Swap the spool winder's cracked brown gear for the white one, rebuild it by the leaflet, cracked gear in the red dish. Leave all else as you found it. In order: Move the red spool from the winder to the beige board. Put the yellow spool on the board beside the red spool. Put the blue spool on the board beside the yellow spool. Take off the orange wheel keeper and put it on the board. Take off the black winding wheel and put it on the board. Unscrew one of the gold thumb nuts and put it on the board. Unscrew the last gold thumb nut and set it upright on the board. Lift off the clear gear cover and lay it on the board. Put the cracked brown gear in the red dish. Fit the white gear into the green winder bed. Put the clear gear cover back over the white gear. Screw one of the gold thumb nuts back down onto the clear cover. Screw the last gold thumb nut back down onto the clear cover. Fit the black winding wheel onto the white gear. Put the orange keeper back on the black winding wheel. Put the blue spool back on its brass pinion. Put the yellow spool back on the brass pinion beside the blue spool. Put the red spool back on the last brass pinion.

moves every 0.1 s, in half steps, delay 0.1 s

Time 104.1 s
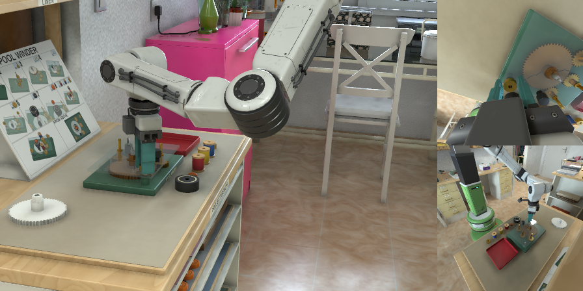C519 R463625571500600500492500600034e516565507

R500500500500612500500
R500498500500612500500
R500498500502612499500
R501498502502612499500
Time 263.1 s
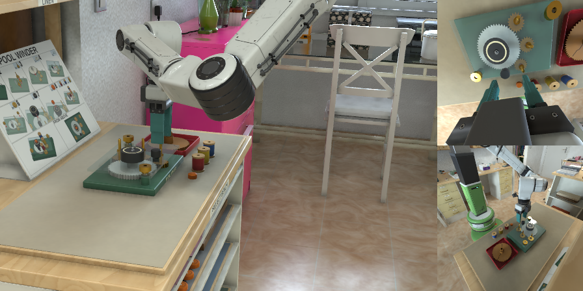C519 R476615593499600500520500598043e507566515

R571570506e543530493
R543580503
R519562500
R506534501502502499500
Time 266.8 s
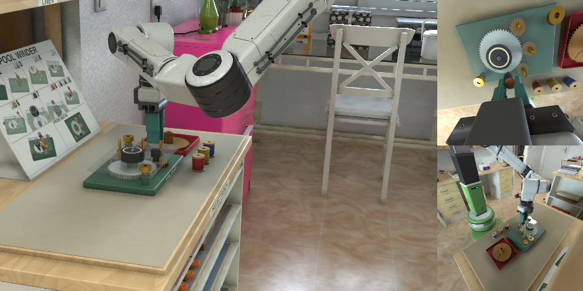C519 R462615591501600500522500598021e500562518

R445506495
R469508496
R487506499
hold
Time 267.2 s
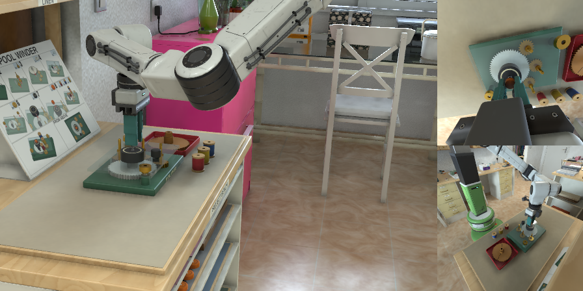C519 R454617591501600500521500598021e497561520

R500502500
R500500500
hold
hold
hold
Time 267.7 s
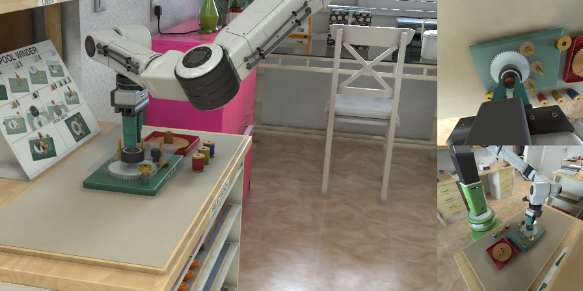C519 R454617591500600500521500598021e497561520

R500506500
R500510500
R500512500
R500512500
hold
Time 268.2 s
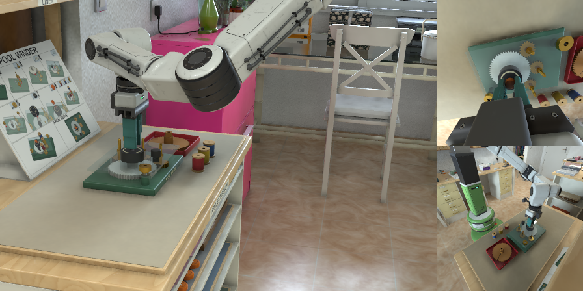C519 R454619591500600500522500598021e498562521

R500502500
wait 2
R500502500
R500506500
R500510500
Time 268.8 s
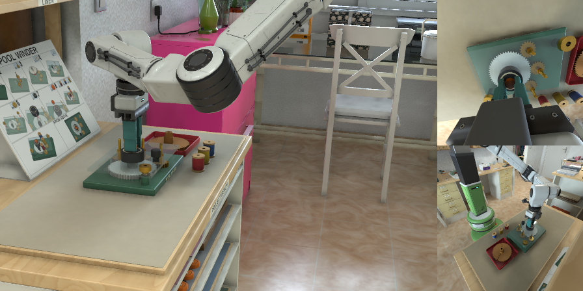C519 R454620591500600500522500598021e498562521

R500512500
R500516500
R500518500
hold
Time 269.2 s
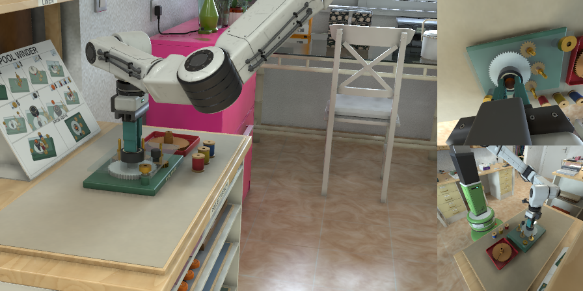C519 R454620591500600500522499598021e498562521

hold
R500512500
R500506500
R500502500
R500498500
R500496500
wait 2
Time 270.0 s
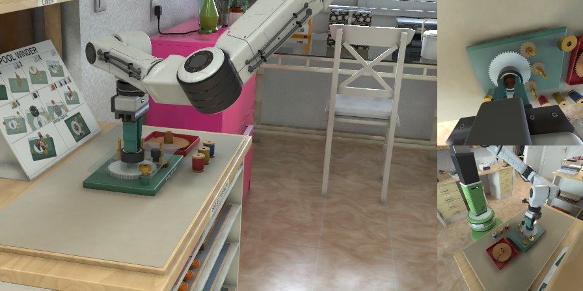C519 R454620591500600500522500598020e498562521

R500498500
R500498500500500500512
hold
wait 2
R500500500
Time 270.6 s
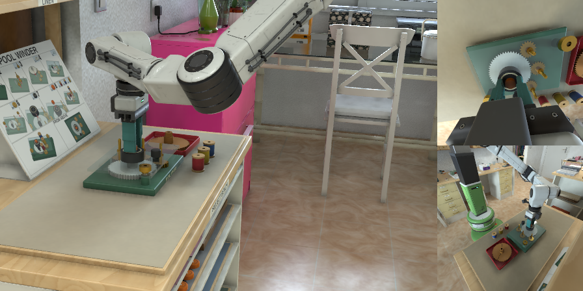C519 R454620591501600500522500598032e498562521

hold
hold
R500484500
R505470504500500500508
R527466528e489492505
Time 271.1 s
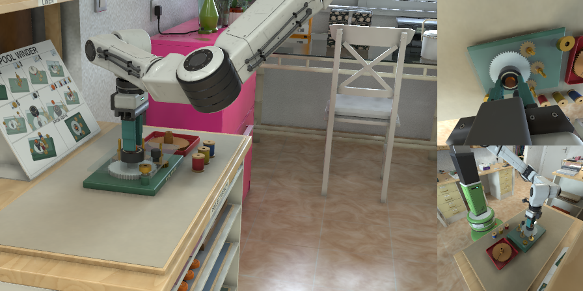C519 R454617591500600500521500598032e497561521

R553470552e486502519
R569480565e486512530
R573490572e486516538
R574496574e474500541
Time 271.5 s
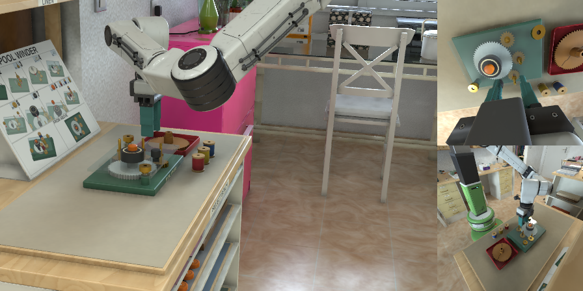C519 R467613604500600500522500598040e494563526

R576498573e470500546
R575502571500500500500e475508554
R573506572e472502559
R573514572e475504564
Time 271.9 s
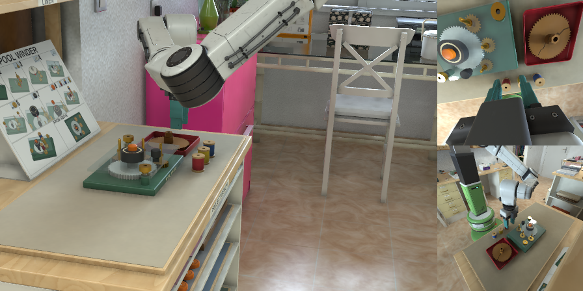C519 R483613619500600500521500598040e488563537

R571524569e489520567
R563540560
R549552547
R529546526
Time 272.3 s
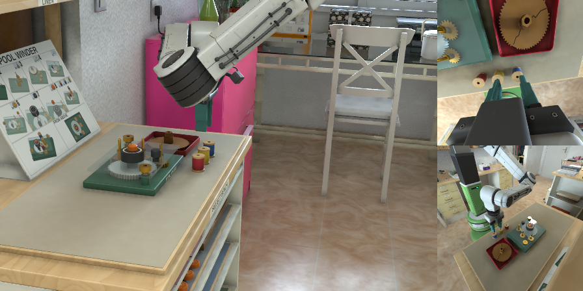C519 R496621632500600500521500598040e488569550

R511528510
R501512502
R501506502
hold
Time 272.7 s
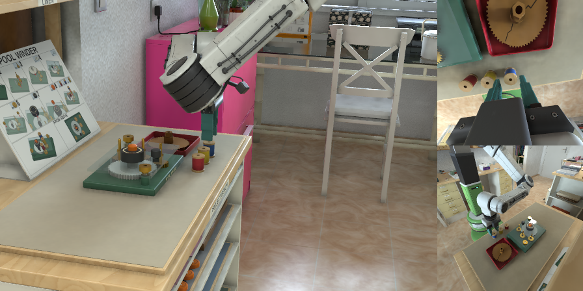C519 R498625634500600500521500598040e490571551

hold
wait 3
R500520500
R500538500
R500546500
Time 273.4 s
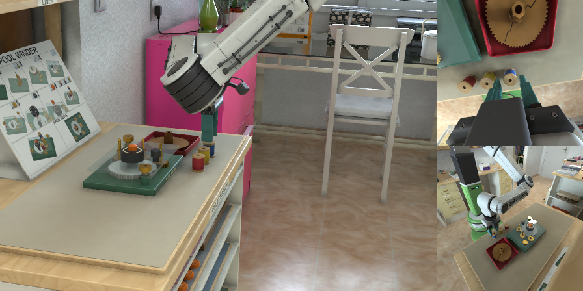C519 R498630634500600500522500598040e491572551

R500544500
R500532500e506504501
R500514500
hold
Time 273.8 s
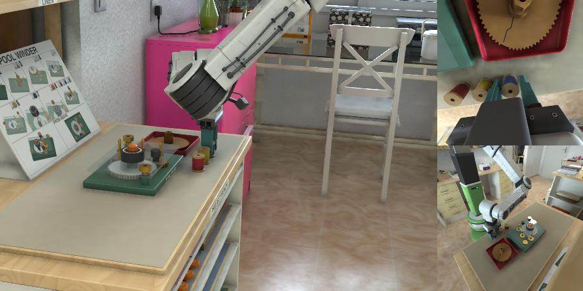C519 R498636634500600500522500598040e492573551

R500500500
R500500500500500500460
hold
hold
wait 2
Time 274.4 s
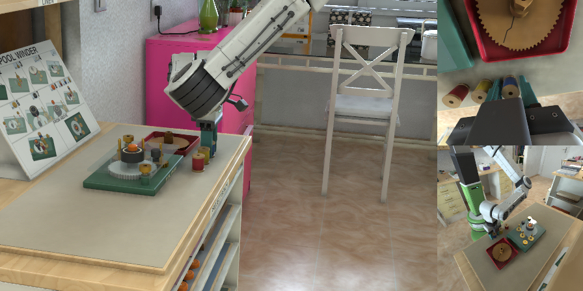C519 R498637634500600500522500598032e492573551

hold
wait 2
R500492500
R499478498
R492448495
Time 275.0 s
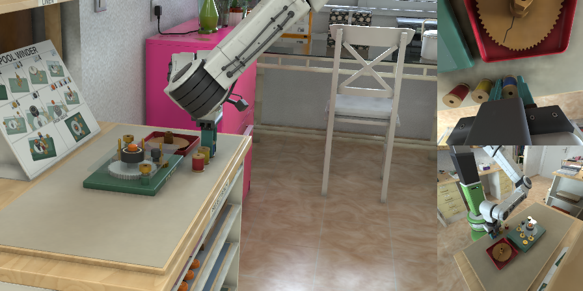C519 R498635634500600500522500598031e492573551

R479420490
R455416479
R435428466e470456469
R418450458e474454460
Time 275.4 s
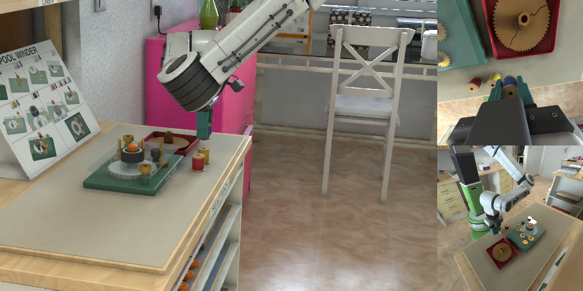C519 R489618629500600500522500598031e487566546

R407468453
R404484451
R402492449
R402498449
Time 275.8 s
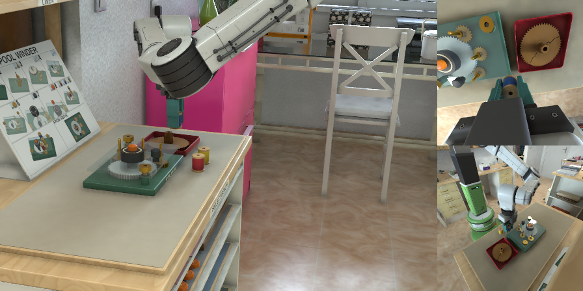C519 R471614620501600500522500598031e484559538

R401502450e494472473
R405504452e492472481
R413504454e492478488
R442506469e496488493
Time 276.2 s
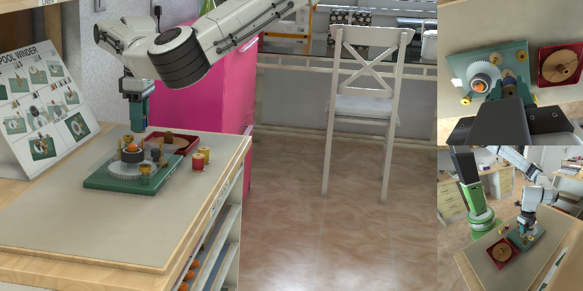C519 R450614610501600500522500598031e483553534

R467506483
R487504494
R496502498
hold
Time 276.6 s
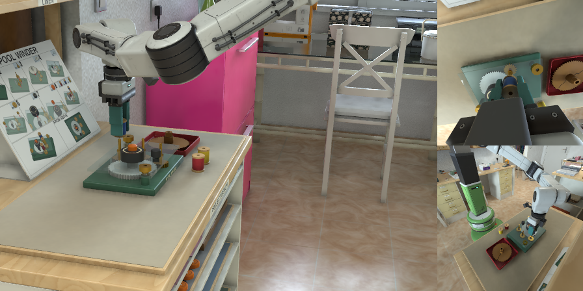C519 R444616606500600500522500598031e483553533

hold
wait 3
R498506501
R499512503
R501514502
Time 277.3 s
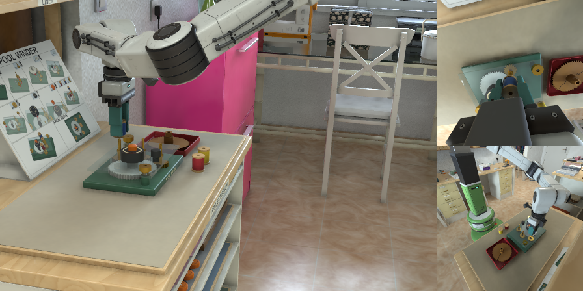C519 R443617606500600500521500598031e483553534

R500510500
hold
R500502500
hold
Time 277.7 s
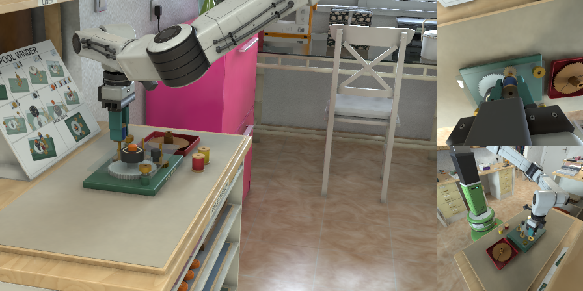C519 R443619606500600500522500598031e483554534

hold
R500508500
R500520500
R500526500
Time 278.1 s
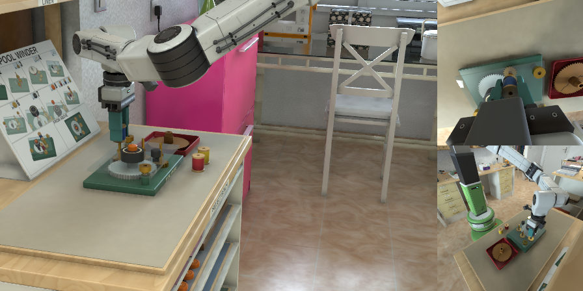C519 R443620606500600500522500598031e484555534

R500524500
R500516500
R502508499500500500510
hold
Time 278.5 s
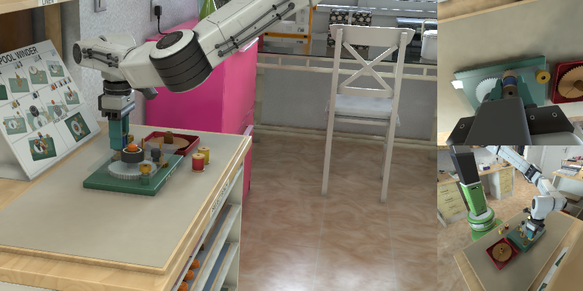C519 R443625606500600500521500598031e484557535

hold
hold
hold
hold
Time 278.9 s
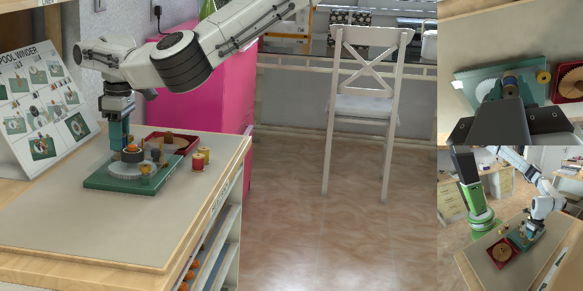C519 R443625606500600500521500598041e485557535

hold
hold
R500484500
R500468500
R500456500
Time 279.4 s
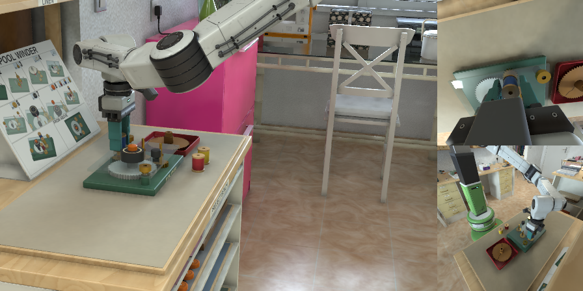C519 R443623606500600500521500598041e484556534

R507452503e489476490
R539456513
R576464522
R598478527
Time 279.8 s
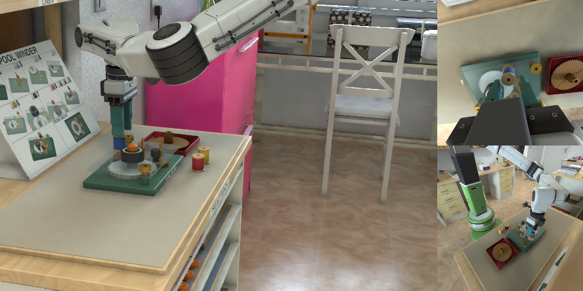C519 R452612609500600500521500598041e484553532

R604490528e513520499
R608498530e512522507
R608504530e513528513
R605514530e515534519
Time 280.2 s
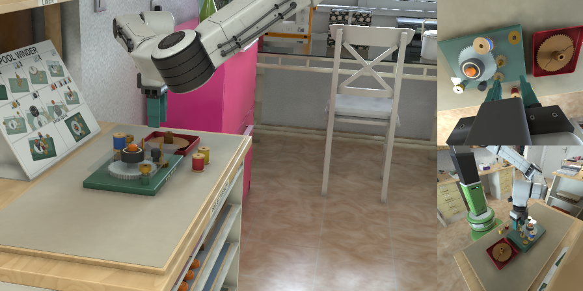C519 R474611615500600500521500598041e487559533

R601526527e519538521
R586546523e523540521
R564562518500500500500e525538517
R538552511e518526510
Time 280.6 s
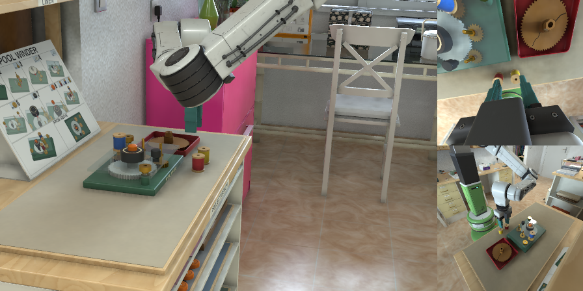C519 R493621620500600500521500598041e491567537

R515532505
R502514499
R499506498
R500502500
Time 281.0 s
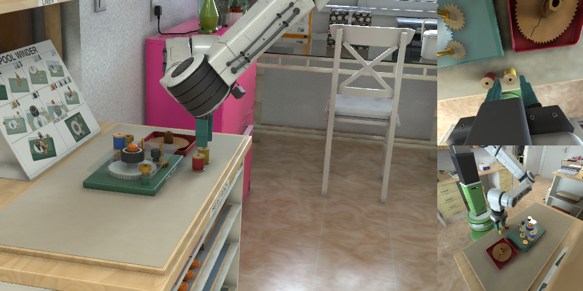C519 R494625620500600500521500598041e493569537

hold
hold
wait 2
R500518500
R500538500
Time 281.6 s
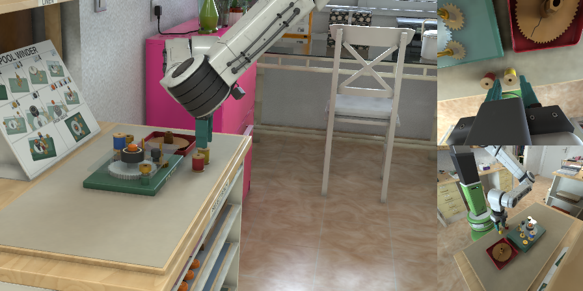C519 R494626620500600500521500598041e493569537

R500548500
R501544502
R500530500
R500514500
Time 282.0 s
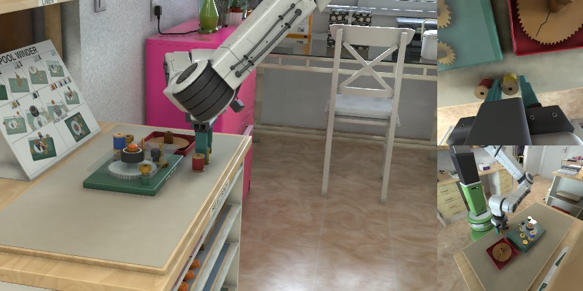C519 R494636620500600500521500598041e496572537

hold
hold
R500498500500500500460
hold
hold
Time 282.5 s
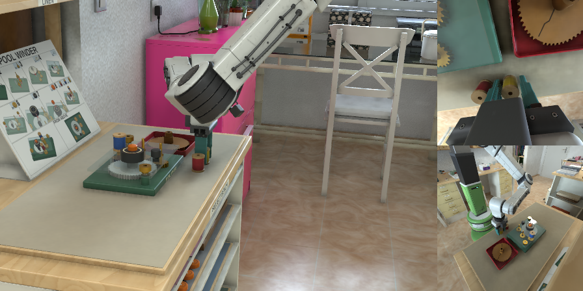C519 R494636620500600500521500598037e496572537

hold
hold
hold
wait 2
R503492501
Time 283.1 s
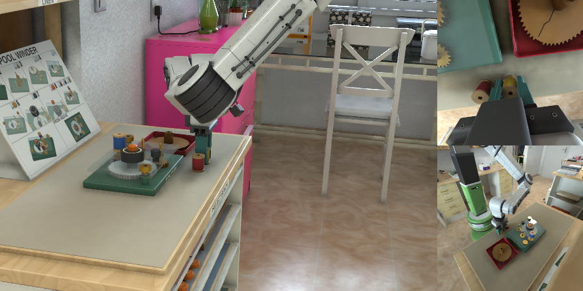C519 R494636620500600500521500598031e496572537

R500480500
R496454498
R491428497e477474498
R473418491e471466495
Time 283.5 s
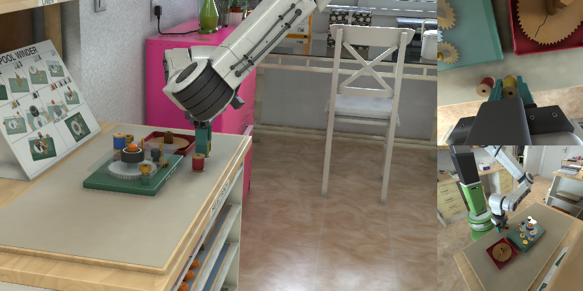C519 R494627620500600500521500598031e493569537

R454424484e472462490
R434444479
R420462476
R413482473
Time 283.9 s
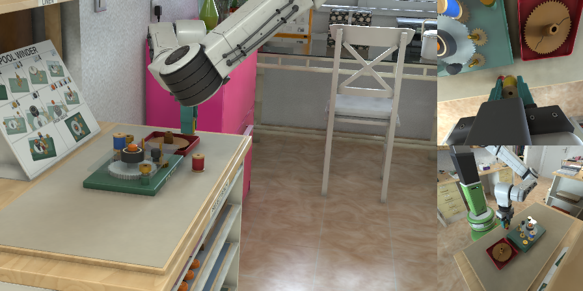C519 R480614616500600500521500598031e488561534

R409494471
R412502471
R420506473e489478490
R446508483
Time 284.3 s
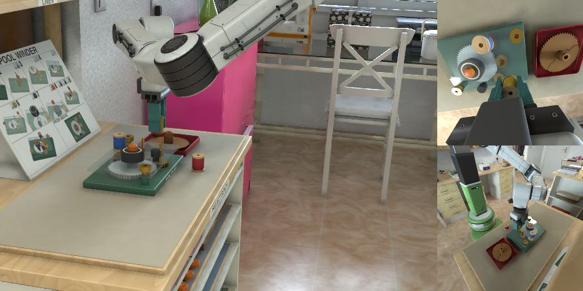C519 R462615610501600500521500598031e486557531

R468506492
R488504496
R496502498
hold
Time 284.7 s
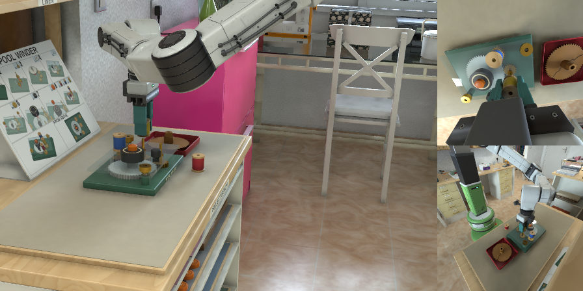C519 R458616609500600500521500598031e486556531

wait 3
R500500500
hold
hold
R500506500
R499512503
R499514503
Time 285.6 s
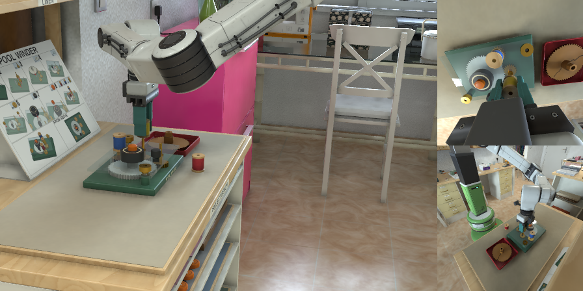C519 R458617609500600500521500598031e486556531

R498510501
hold
R500500500
hold
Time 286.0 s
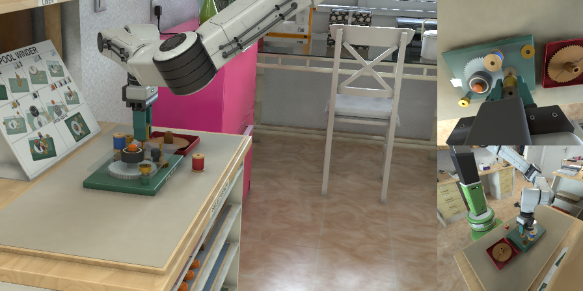C519 R457619609500600500521500598031e486557531

hold
R500510500
R500522500
R502526499
R502522499
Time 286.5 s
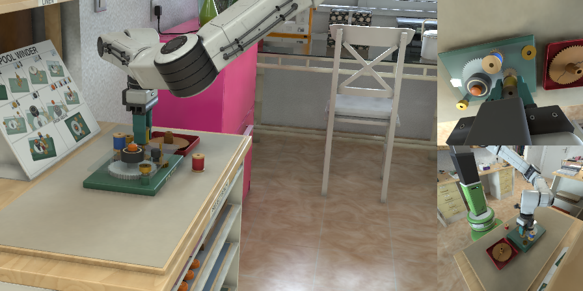C519 R457623609500600500521500598031e487559532

R500516500
R500508500500500500510
hold
hold
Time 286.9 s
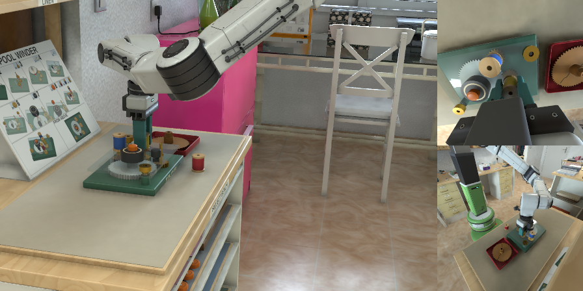C519 R457624609500600500521500598031e488560532

hold
hold
R500500500
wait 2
R500484500
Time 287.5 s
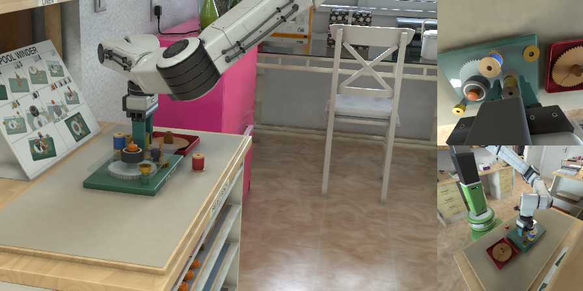C519 R457625609500600500521500598041e488560532

R500468500
R500456500e487478494
R507452500e488476493
R535454499e499486487
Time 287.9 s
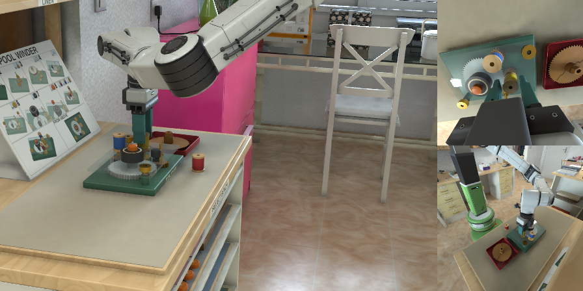C519 R457618609500600500521500598041e486556531

R567464497e511500481
R589480494e521512477
R596494493e527518480
R597510495e531526485
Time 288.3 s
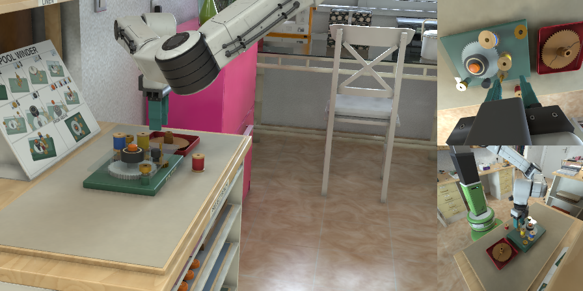C519 R475611608500600500521500598041e490558526

R592526495e533530488
R572550496e532532491
R548564497
R527552497
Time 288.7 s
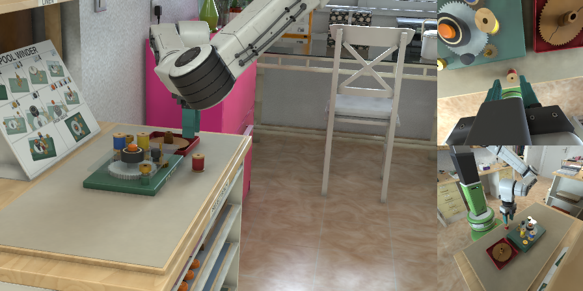C519 R490621607500600500521500598041e497564524

R511530498
R502514499
R500506500
hold
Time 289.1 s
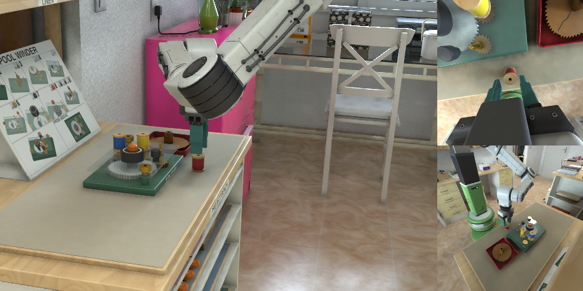C519 R492625607500600500521500598041e499566524

hold
hold
hold
R500500500
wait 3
R501518502
R501538502
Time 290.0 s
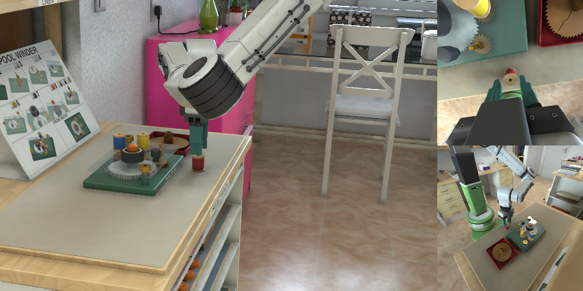C519 R492628607500600500521500598041e499566524

R500548500
R499546498
R500530500
R500514500
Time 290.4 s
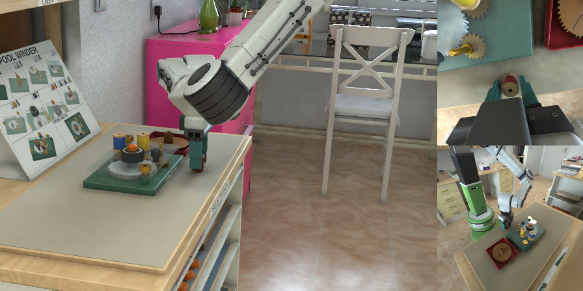C519 R492636607500600500521500598041e501569525

hold
hold
R501498502500500500460
hold
hold
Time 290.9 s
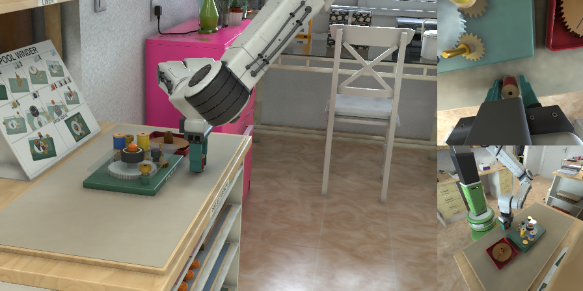C519 R492636607500600500521500598041e502569525

hold
hold
hold
hold
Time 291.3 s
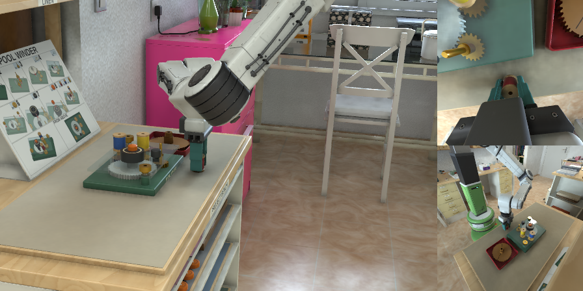C519 R492636607500600500521500598031e501569525

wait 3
R500492500
R499480498
R499456498
R494434499e481478496
